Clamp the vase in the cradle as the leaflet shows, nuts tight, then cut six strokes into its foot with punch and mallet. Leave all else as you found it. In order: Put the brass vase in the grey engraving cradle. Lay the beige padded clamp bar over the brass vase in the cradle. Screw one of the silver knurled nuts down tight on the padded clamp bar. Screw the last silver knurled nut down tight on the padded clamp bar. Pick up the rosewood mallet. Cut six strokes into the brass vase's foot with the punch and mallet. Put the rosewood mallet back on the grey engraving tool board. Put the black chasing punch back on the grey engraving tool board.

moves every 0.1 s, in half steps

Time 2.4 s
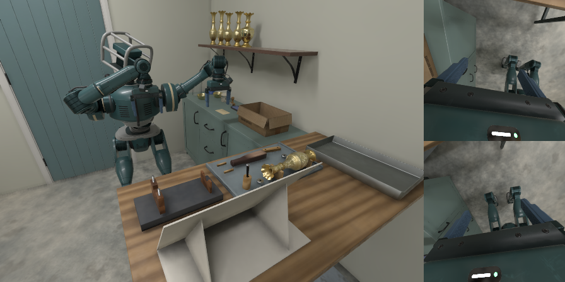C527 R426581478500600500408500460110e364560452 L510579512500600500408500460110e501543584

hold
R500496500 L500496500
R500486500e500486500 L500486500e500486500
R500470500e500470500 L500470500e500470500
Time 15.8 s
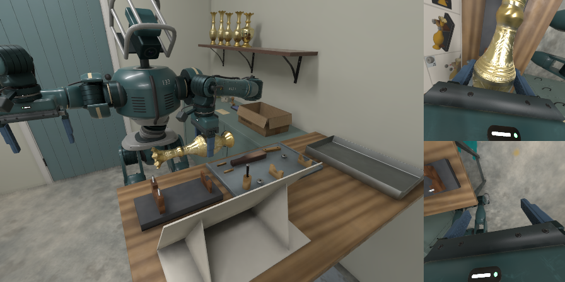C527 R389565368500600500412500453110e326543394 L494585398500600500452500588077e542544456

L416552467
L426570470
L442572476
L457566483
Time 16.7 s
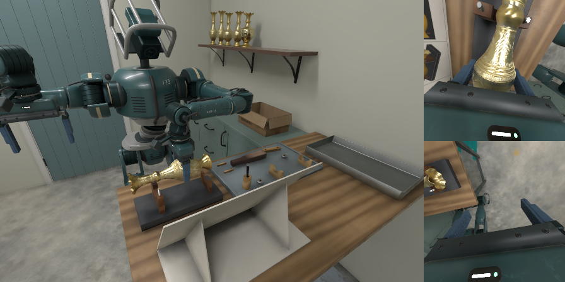C527 R389565368501600500412500453110e326542394 L477604391500600500452500588077e531554443

L516520503
L529542503502500501500
L526556503
L510552500e505522507
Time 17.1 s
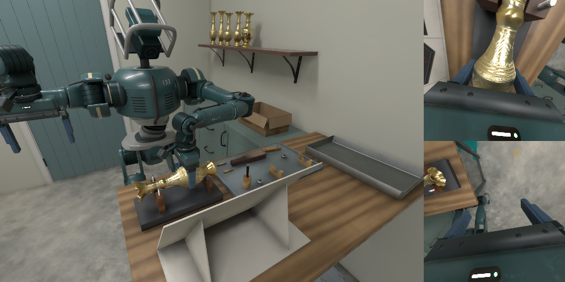C527 R389565368500600500412500453110e326542394 L481613391500600501452499588077e533558445

L502542501e502516504
L500528500e498508499
L500514500
hold
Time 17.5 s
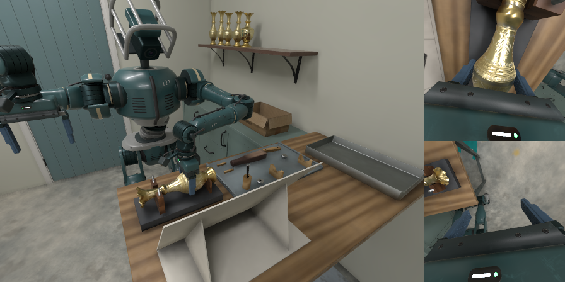C527 R389565368501600500412500453110e326543394 L481618391500600500452500588077e533560445

hold
hold
L501502498
hold
L501504498
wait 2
L500498500
hold
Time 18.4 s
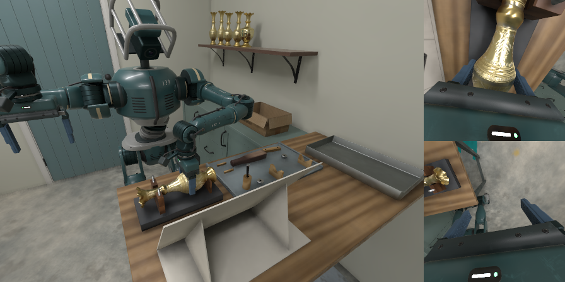C527 R389565368501600500412500453110e326543394 L481618391500600500452500588077e533560445

hold
hold
L500500500500500500517
hold
hold
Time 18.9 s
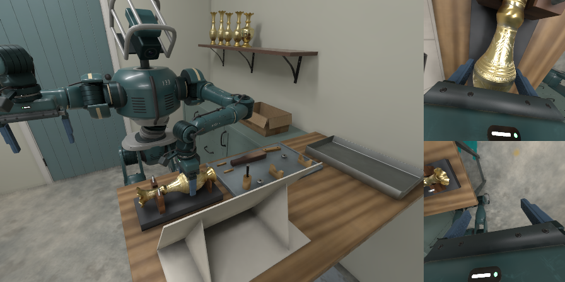C527 R389565368501600500412500453110e326543394 L481618391500600500452500588091e533560445

hold
hold
hold
L500470500
L502438501
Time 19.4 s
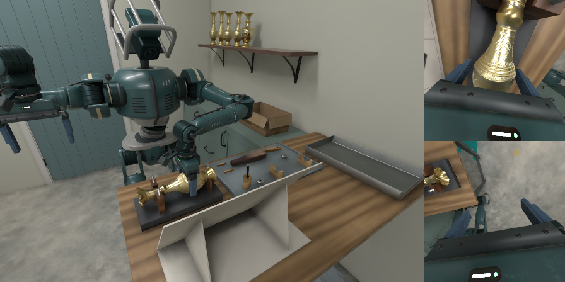C527 R389565368501600500412500453110e326543394 L481616391500600501452499588094e533560445

L508414506
L519414515500502500500
L544446538500504500500
L567484560500504500500e556492564
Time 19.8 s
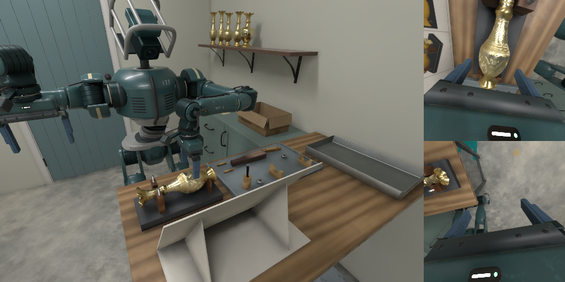C527 R389565368501600500412500453110e326543394 L485601395500600500454500589094e537553449

L581508571501504498500e564500583
L583512573501504498500e560500591
L581512571502504501500
L581510571502504501500
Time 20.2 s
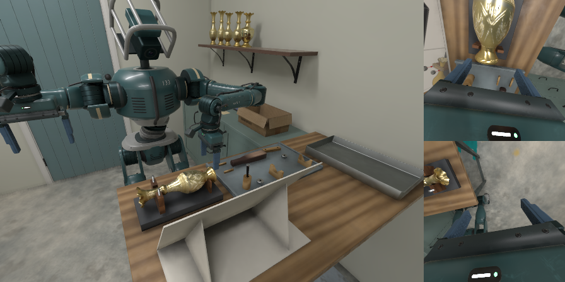C527 R389565368501600500412500453110e326543394 L503602410500600500456500590094e551553468

L581512574500504500500
L580510573501504498500
L581510571501504498500
L581510571501504498500
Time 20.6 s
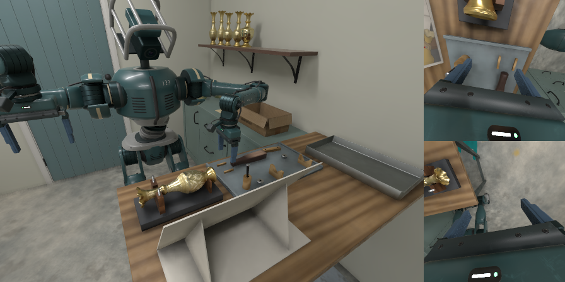C527 R389565368501600500412501453110e326543394 L520605425500600500459500591094e558555490

L581510571500504500500
L581510571500504500500
L581512571
L581510571501504498500
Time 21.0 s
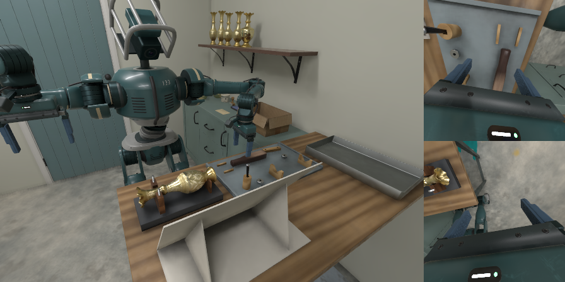C527 R389565368501600500412500453110e326543394 L538607440500600500461500592094e558555512

L581510571
L581510571500504500500
L581510571500504500500
L581510571501504498500
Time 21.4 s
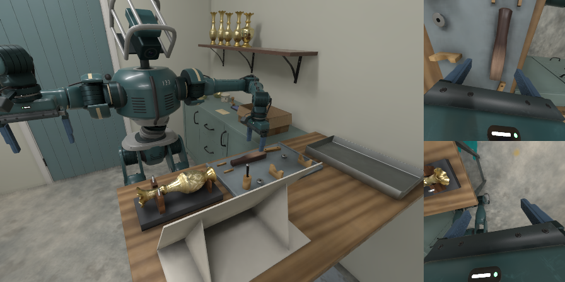C527 R389565368501600500412500453110e326543394 L555609455500600500464500593094e554554530

L581510571501504498500
L581510571500504500500
L581512571500504500500
L578510569
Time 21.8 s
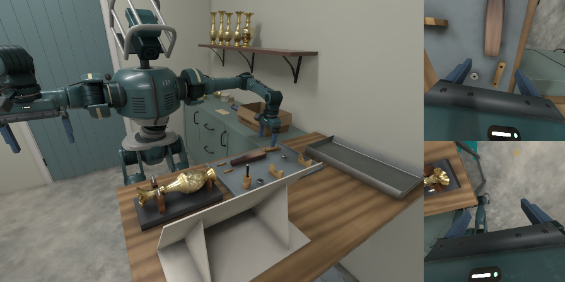C527 R389565368501600500412500453110e326543394 L572611469500600500467500594094e549553541

L567508560501504498500
L553506546e493504515
L531504525
hold
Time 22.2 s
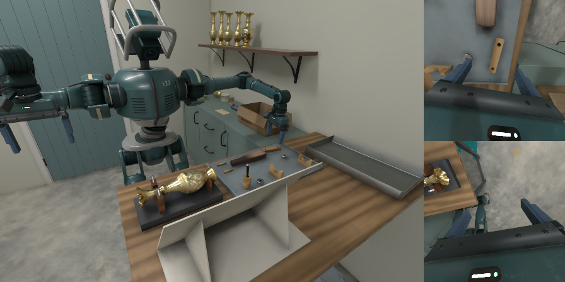C527 R389565368501600500412500453110e326543394 L584613479500600500469500595094e547553544

hold
hold
L496528502500500500460
L493556505500500500460
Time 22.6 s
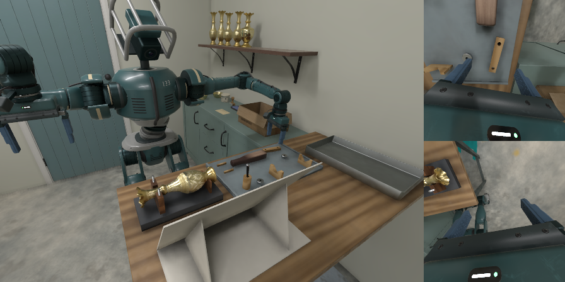C527 R389565368501600500412500453110e326543394 L583614479500600500469500595090e547553544

L495568503500500500460
L499560502500500500463
L500550500
L500538500
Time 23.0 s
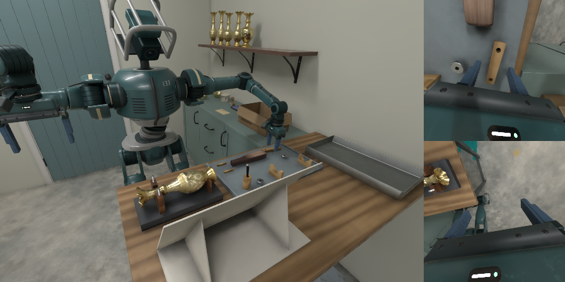C527 R389565368501600500412500453110e326543394 L583627480500600501469500595054e548553543

L500522500
hold
hold
hold
L500500500500500500460
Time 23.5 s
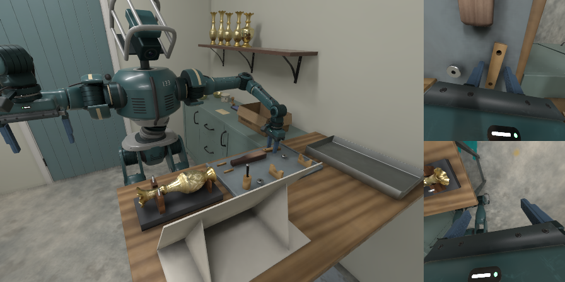C527 R389565368501600500412500453110e326543394 L583630480500600500469500595044e548553543

L500500500500500500460
L500500500500500500460
L500500500500500500467
hold
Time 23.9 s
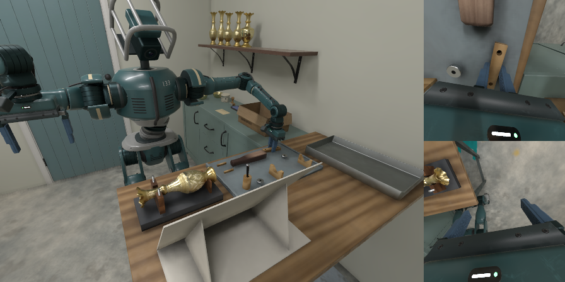C527 R389565368501600500412500453110e326543394 L583630480500600500469500595022e548553543

hold
L498480499500504500500
L497448497500508500500
L484424485500516500500
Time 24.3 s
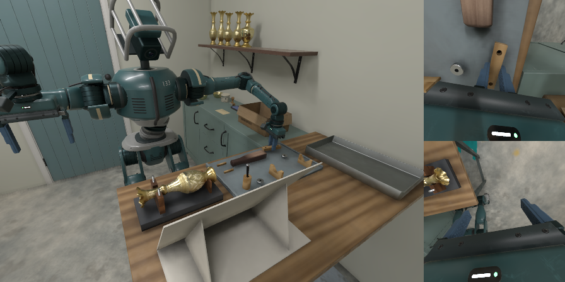C527 R389565368501600500412500453110e326543394 L582625480500600500471500596021e547553544

L463420467500526500500
L442430448500530500500
L428448436500530503500
L420458430500530503500
